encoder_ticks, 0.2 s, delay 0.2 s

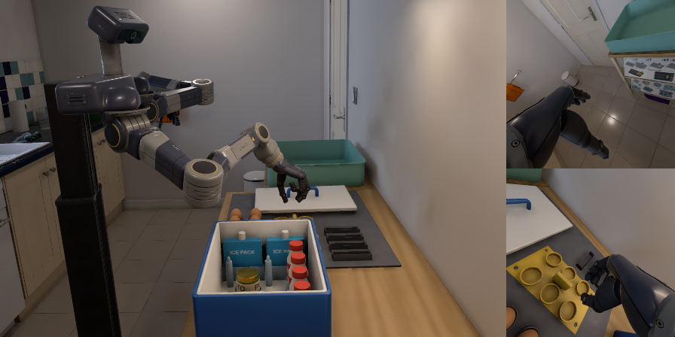R joints 46 71 -84 100 45 -75 51, 546 -161 148, 0 0 -100, 100 5 0, 25, tips 15 27 125, 23 67 125, 6 67 125, -10 40 66, -22 39 60. L joints 42 98 80 99 -62 -102 -90, 162 629 273, 0 0 -100, -71 -71 0, 96, tips 15 12 123, 21 -106 124, 4 -106 125, -13 -107 122, -28 -104 102. Torso joints 640. Base. Camera 236 -1447 612, 14 95 -27, 99 -16 -4
2568,2861,1095,3186,2556,1200,2623,25,15,27,125,23,67,125,6,67,125,-10,40,66,-22,39,60,2522,3162,2955,3178,1342,892,1019,96,15,12,123,21,-106,124,4,-106,125,-13,-107,122,-28,-104,102,640,0,0,2048

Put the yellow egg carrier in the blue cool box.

2432,2806,1051,3086,2418,1170,2823,26,15,27,124,23,68,125,6,67,125,-10,40,66,-21,40,59,2523,3163,2955,3179,1341,891,1018,96,15,12,123,21,-106,124,4,-106,125,-13,-107,122,-28,-104,102,640,0,0,2048
